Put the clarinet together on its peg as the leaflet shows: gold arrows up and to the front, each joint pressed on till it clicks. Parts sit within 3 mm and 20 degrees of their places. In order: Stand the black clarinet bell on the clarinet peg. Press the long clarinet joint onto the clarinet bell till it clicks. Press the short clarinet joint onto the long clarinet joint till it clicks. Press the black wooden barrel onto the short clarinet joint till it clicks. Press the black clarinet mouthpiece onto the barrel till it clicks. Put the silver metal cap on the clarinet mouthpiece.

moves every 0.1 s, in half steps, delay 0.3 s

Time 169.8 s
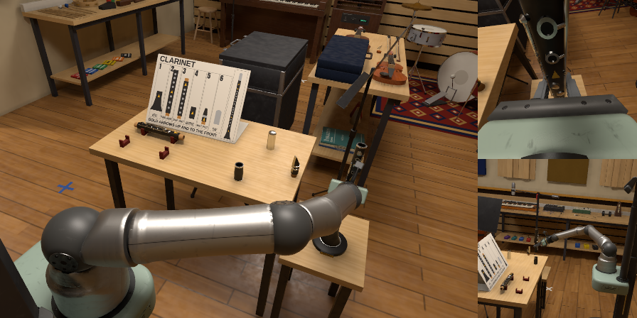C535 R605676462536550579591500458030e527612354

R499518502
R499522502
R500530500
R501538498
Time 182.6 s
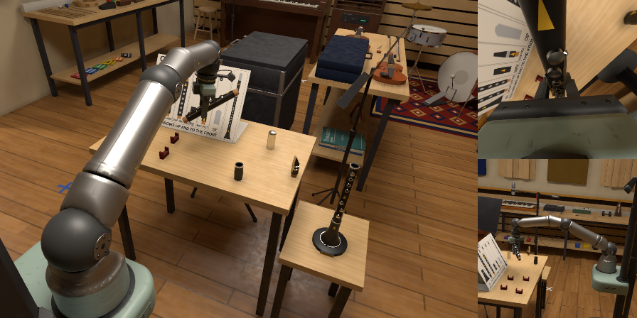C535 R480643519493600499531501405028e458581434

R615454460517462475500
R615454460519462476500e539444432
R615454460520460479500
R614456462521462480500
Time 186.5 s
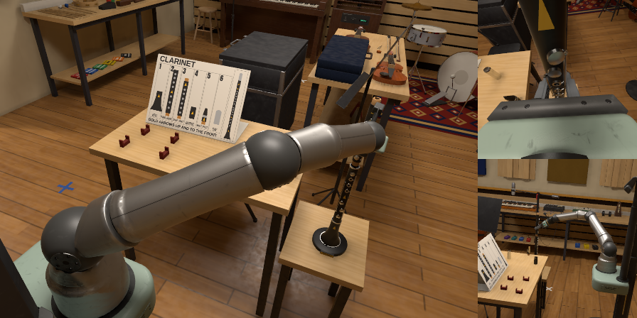C535 R605631462534554577591500459028e517579360

R502528501
R502528501
R501528503499500502500
R499522502
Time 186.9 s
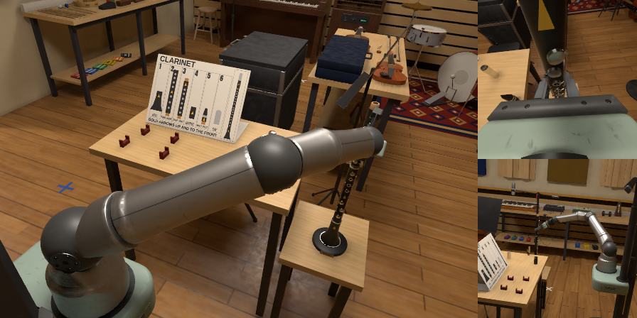C535 R605635462535554577591500459028e518581359

R501520503
R501514503
hold
hold
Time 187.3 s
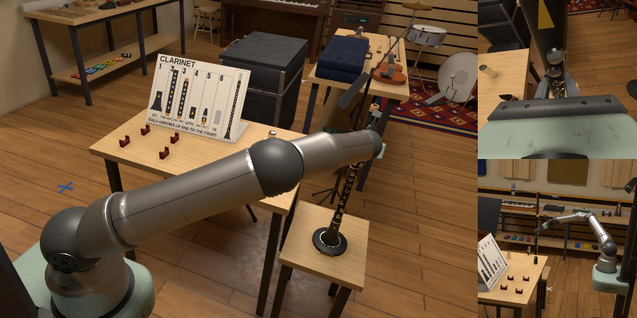C535 R605636462535554577591500459028e519582359

R500508500
R500502500
R500496500
R499492502
R500490500
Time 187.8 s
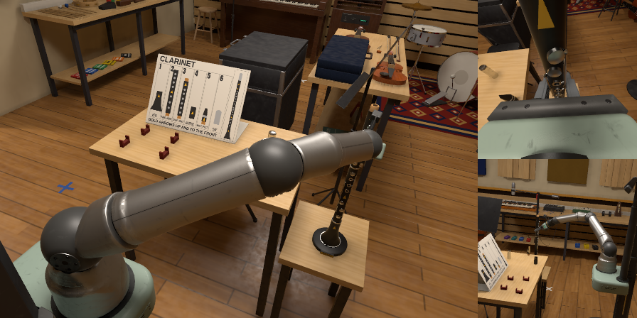C535 R605636462535554577591500459028e519581359

hold
hold
hold
R498500499
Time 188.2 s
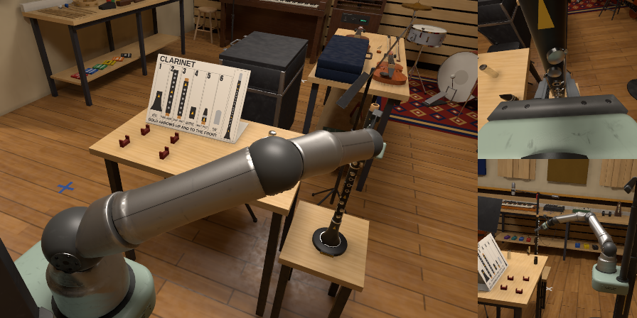C535 R605636462534554577591500459028e518581360

R498506499
hold
R498502499500500500522
hold
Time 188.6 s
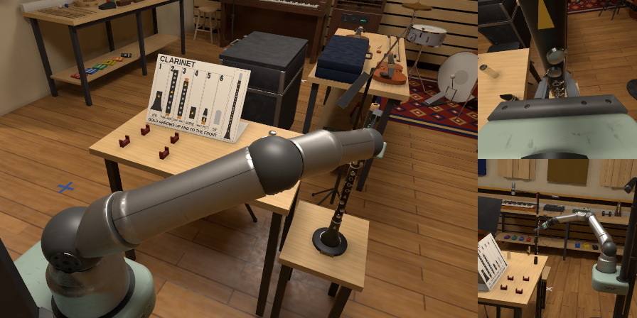C535 R605636462534554577591500459028e518581360

hold
R500502500
hold
R497496493
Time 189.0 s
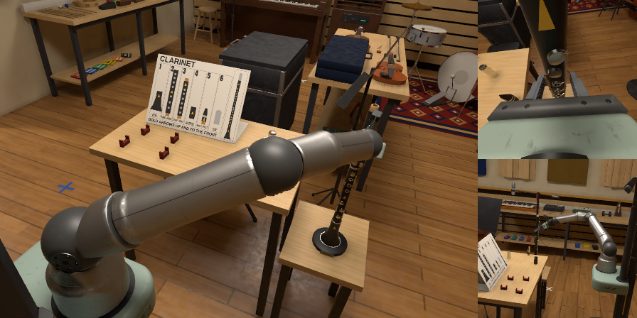C535 R605636462534554577591500459050e518581360

R494490487
R488478474
R482470464
R475468457500496500500
R467480461499490502500
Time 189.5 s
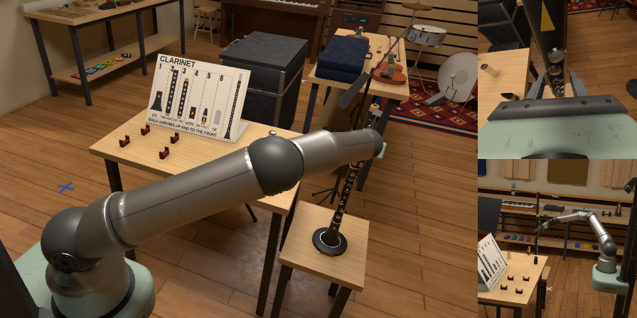C535 R604634460534554577591500459050e518580358

R455508478496480502500
R444536499493470503505
R436564517491460504500
R431584526489454503497
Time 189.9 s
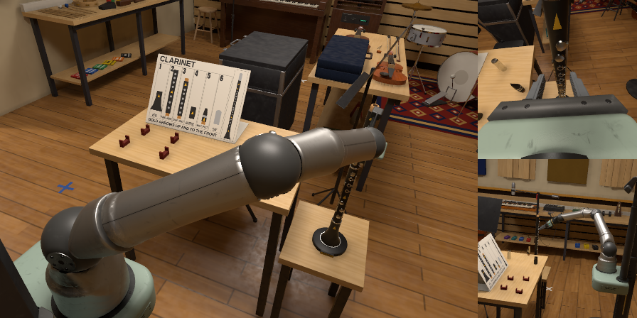C535 R597629451530555578593500464050e515573349

R428592531488450500500
R429590529488450500500
R433580525488456500500
R444570522491464499500
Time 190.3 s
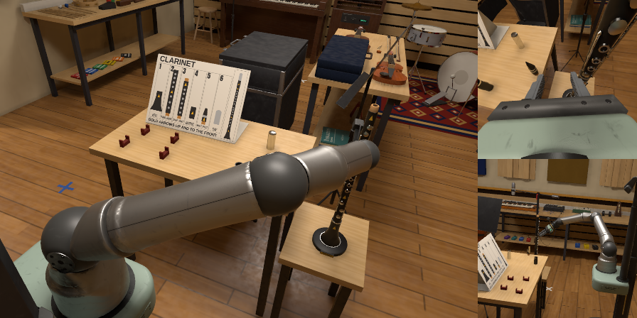C535 R581647456501562579600500499052e520584348

R460550516494474499500
R477530507496484500504
R489512503
R497504501500498500500
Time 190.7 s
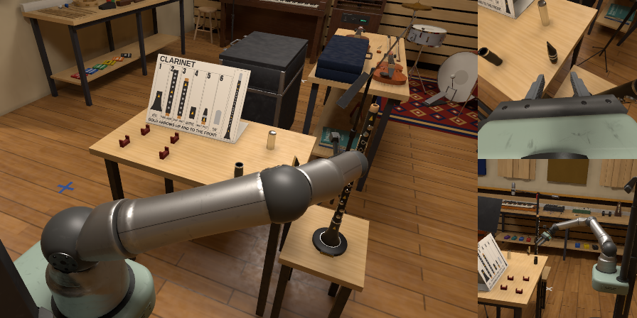C535 R569662461480567571596500527052e523593355

R500500500500500500497
R502498501500500500500
hold
R500500500
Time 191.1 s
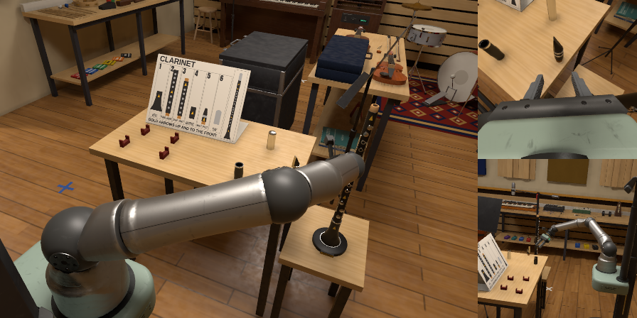C535 R567664461478568570595500530055e524594356

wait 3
R500494500
R500482500e502488497
R500468500e502474497
R500460500e501462498
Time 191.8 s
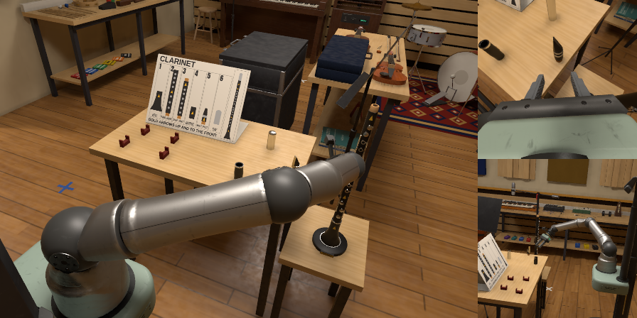C535 R567663461478568570595500530053e524594356

R500450500e498454499
R500450500e498454499
R500458500e500458500
R500462500e500460500
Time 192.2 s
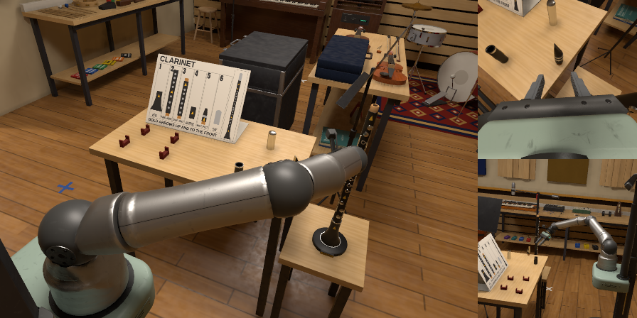C535 R567657461478568570595500530053e524589356

R500460500e500460500
R500460500e500460500
R500460500e500460500
R500462500e500462500
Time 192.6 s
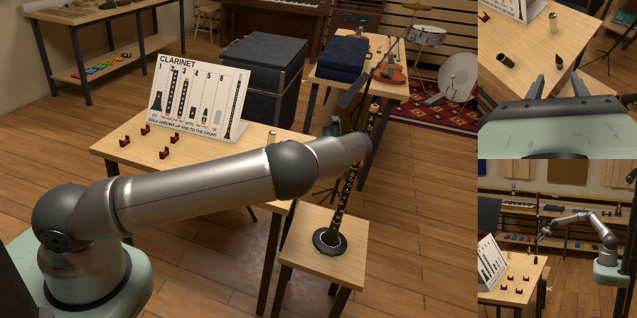C535 R567647461478568570595500530053e524579356

R500462500e500462500
R500464500e500462500
R500462500e500462500
R500464500e500464500
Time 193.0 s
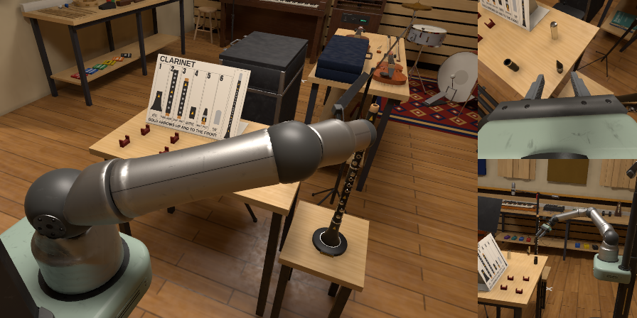C535 R567638461478568570595500530053e523570356

R500464500e500464500
R500464500e500464500
R500472500e502468501
R500486500e502480501
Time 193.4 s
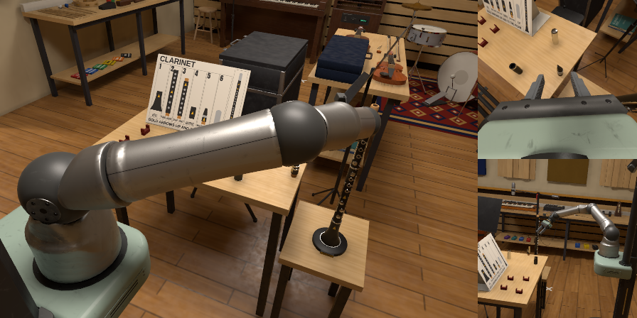C535 R567630461478568570595500530053e523562356

hold
hold
hold
hold
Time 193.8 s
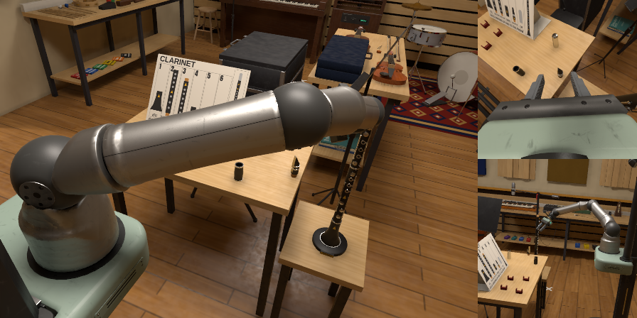C535 R567624461478568570595500530053e524555356

hold
R490506501500494500500
R475518506500484500505
R452534513498470499500
R431550517497458498497
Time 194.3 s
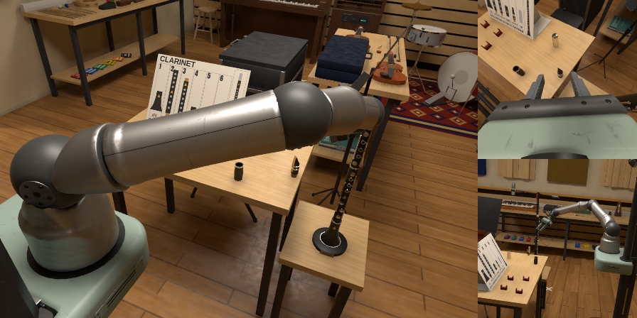C535 R567624461478568570595500530053e524555356

R415564521497446498500
R405572522497440498500
R400576522497438498500
R403574521497438498500
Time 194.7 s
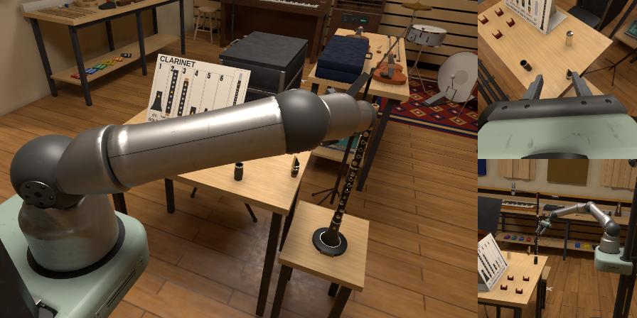C535 R557631464464569563587500549058e525561360

R410572521498442496500
R417568518498450496500
R433556514499466497505
R451544512500480500500
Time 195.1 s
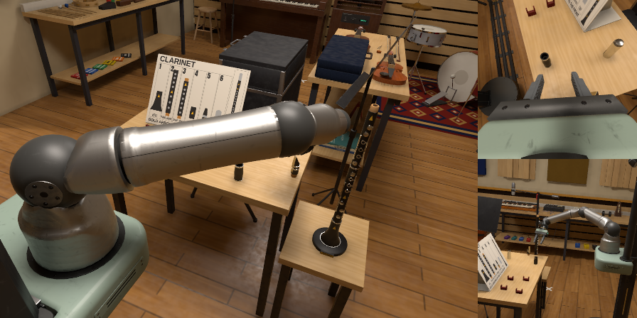C535 R534649469439571536551500586056e523575380

R468530506500492500497
R482518506
hold
hold
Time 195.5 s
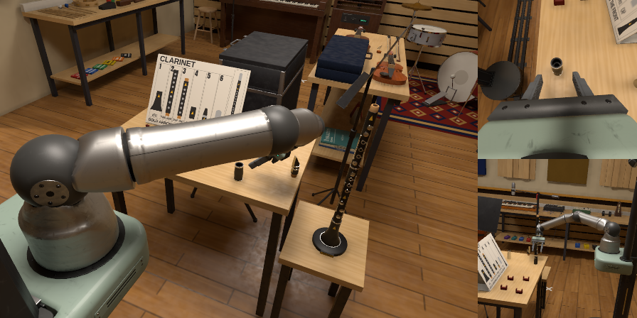C535 R521660472434572521530500595061e521580387

hold
hold
R500500500
hold
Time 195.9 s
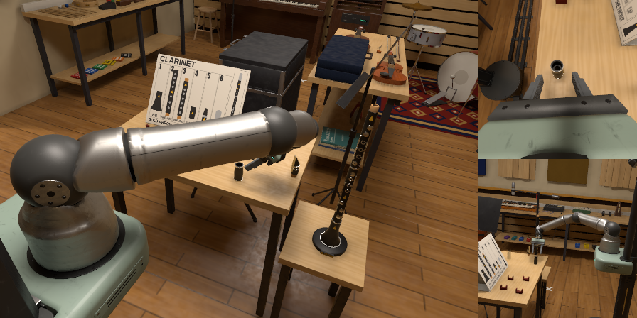C535 R519662472434572521530500596058e521581388

hold
R495504501
R489512503
R482522506500498500500
R474528508500498500503
R469532509
R468534511498500499492
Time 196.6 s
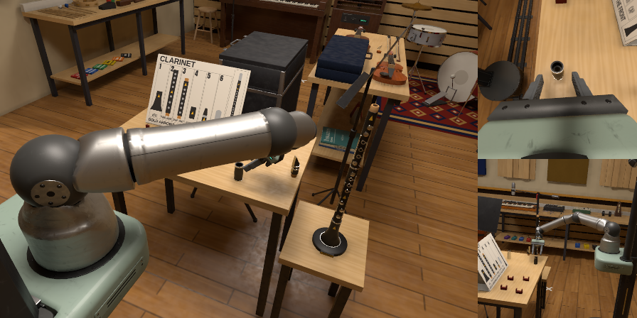C535 R518664473434572521529500596058e521582388

R470534510
R474528508
R481520505
R485514505500500500497
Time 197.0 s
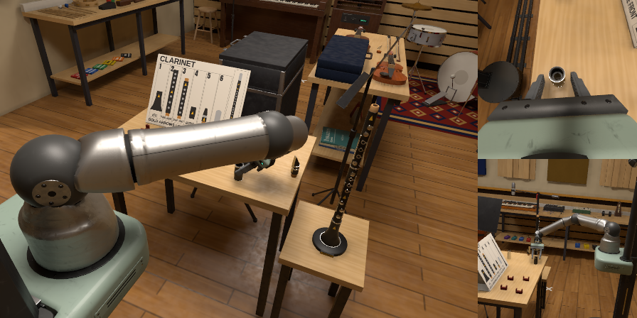C535 R510672475434572519528501596053e520586391

R491510504
R496506502
hold
hold
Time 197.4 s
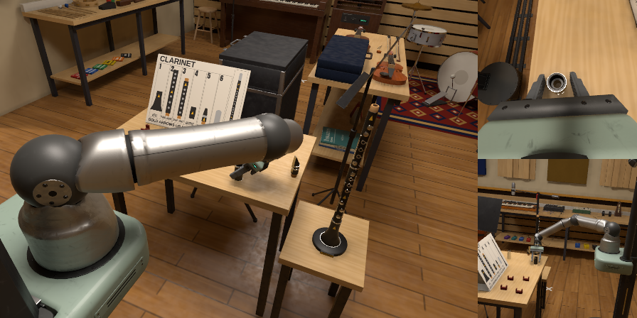C535 R507676476434572519529501596050e519587392

R500500500500500500460
R500500500500500500460
R500500500500500500490
R500500500500500500490
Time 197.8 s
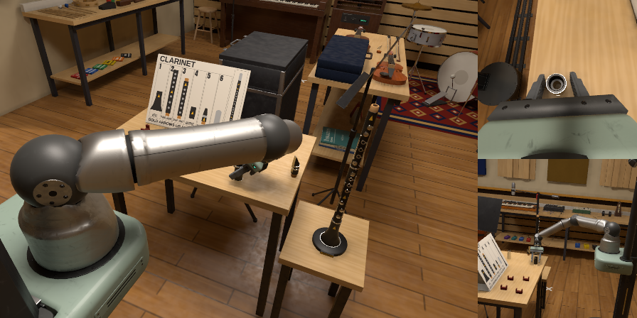C535 R507676476434572519529501596036e519587392

R500500500500500500490
R500496500
R500492500
R500484500
R500476500
R501462498e509478485
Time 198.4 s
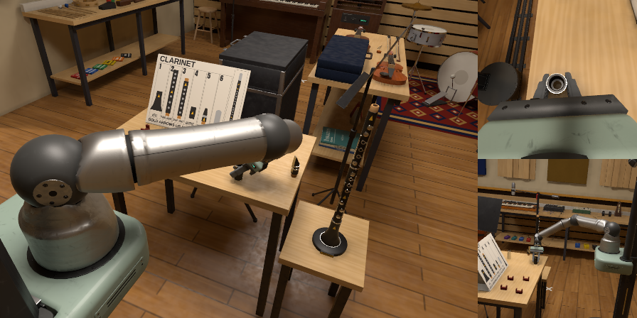C535 R507676476434572519529501596031e519587392

R501452498e508472484
R500450500
R499456502
R499466502
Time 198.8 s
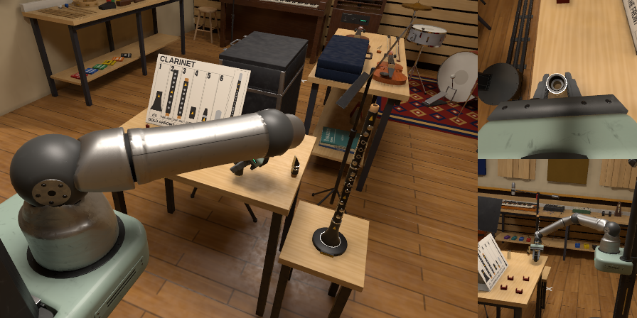C535 R507669476434572520529500596031e520584390

R500478500
R500490500
hold
hold
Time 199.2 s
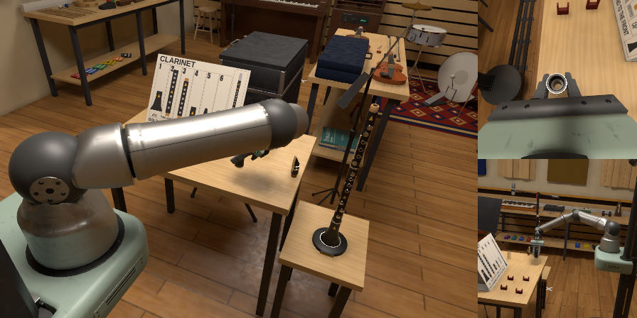C535 R507661476434572519529501596031e521577388

R507490500500508500500
R519478500501518498500
R536456498500532496500
R552438499498546496500
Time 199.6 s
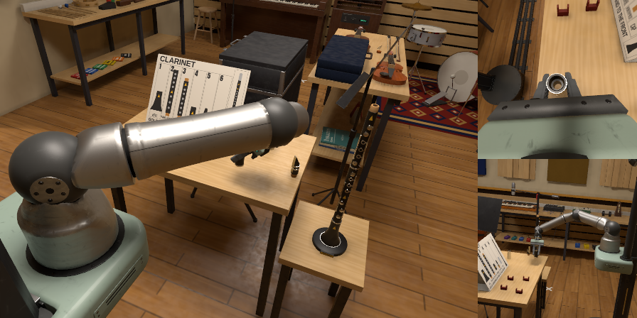C535 R507660476434572520529501596031e521577388

R565422497496558495500
R574412498496564495500
R578406495496568495500
R579408494496568495500
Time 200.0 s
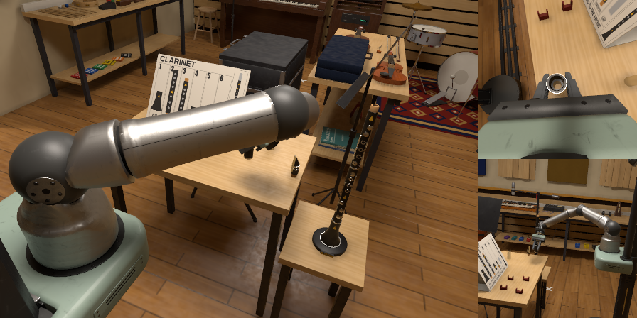C535 R518647476447575540560500580031e523562377

R580408492493568496500
R580408492492568498500
R580408492492568498500
R579408489492568498500
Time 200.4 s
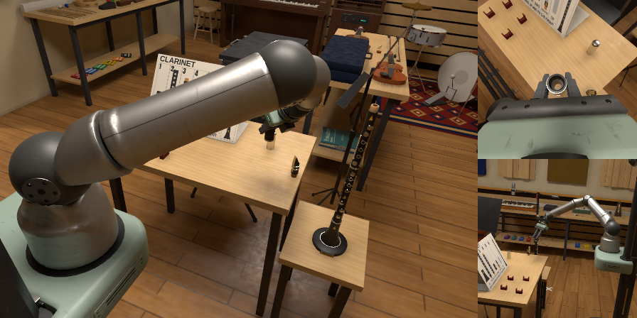C535 R533629475471578556589500545031e519545369

R579408489491568499500
R578410487493568500500
R577418485495568501500
R575428484497570501500
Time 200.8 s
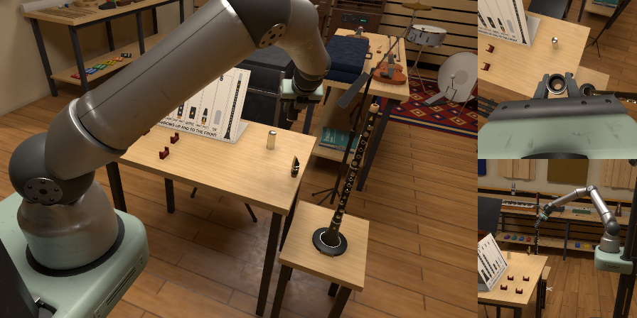C535 R553606472507582557599500488031e502519372

R572448485499570497500
R571466482503568495500
R570478481504568493500
R566486479504568493500
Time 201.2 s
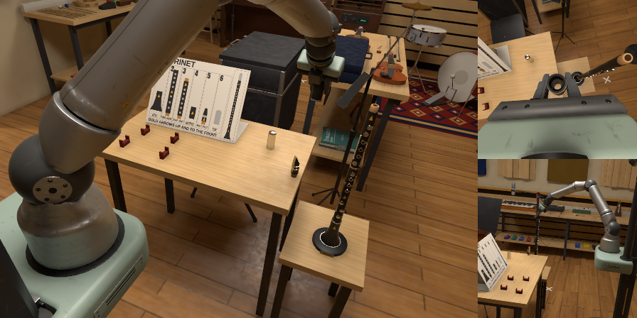C535 R567591469530583547584501445031e491512380

R564490480503568490500
R566492477502570489500
R564490476500570488500e495566579
R563492477497568489500e511582570
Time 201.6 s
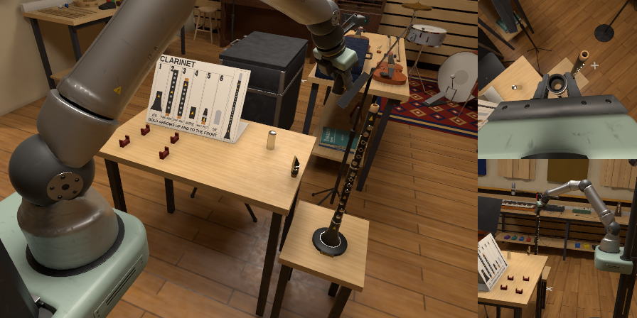C535 R582586465553580528546501411031e483512394

R560496478497560489500
R558504481498550492500
R550516483499534495500
R543522486498520496500
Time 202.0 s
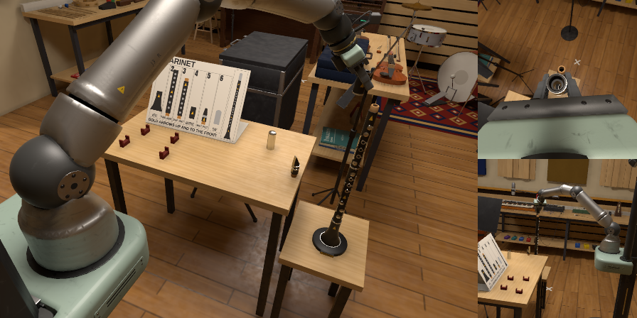C535 R596583460566575497496500400031e482525410

R530520490499510497500
R516516496
R507508500
R502502501
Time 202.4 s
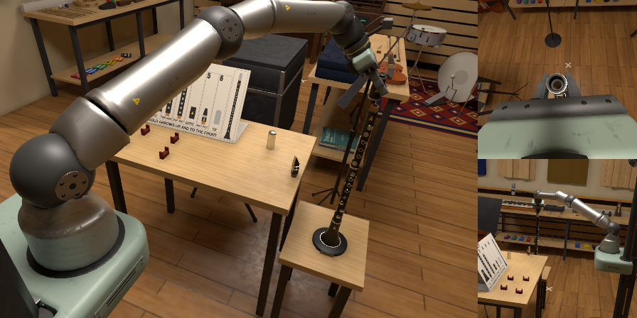C535 R606586457567572481473500404031e492544415

hold
hold
hold
hold
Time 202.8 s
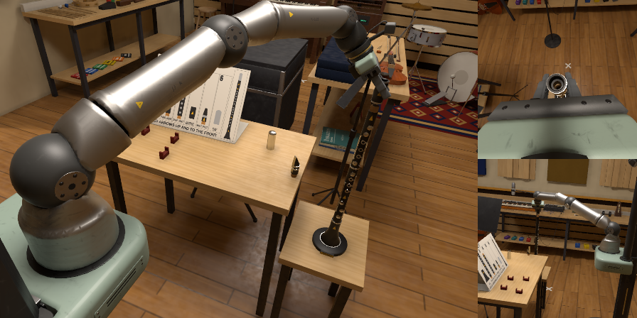C535 R608588456567572481473500404031e495547415

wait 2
R500502500
R500506500
R500508500
R500510500
R500512500
R502516501
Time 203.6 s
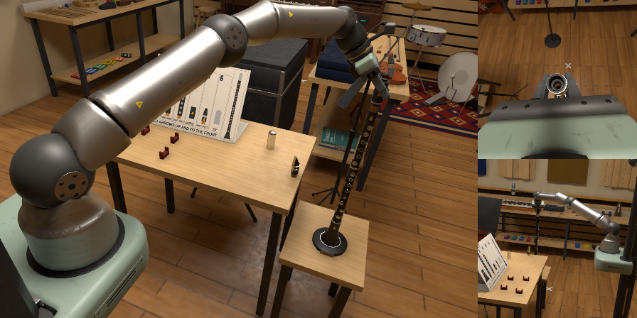C535 R608588456567572481473500404031e495547415

R502520501
R500522500
R500526500499500502500
R502528501
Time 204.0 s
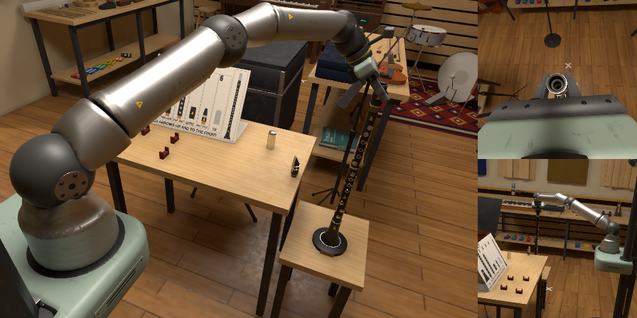C535 R608591456567572481473500404031e495548416

R500530500
R502532501
R502526501
R503522499
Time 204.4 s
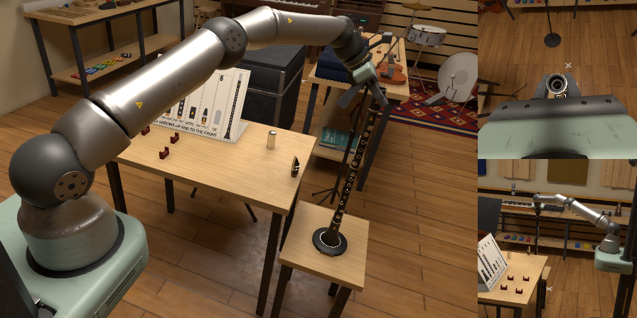C535 R608594456567572481473500404031e494549416

R500518500
R500516500
hold
hold
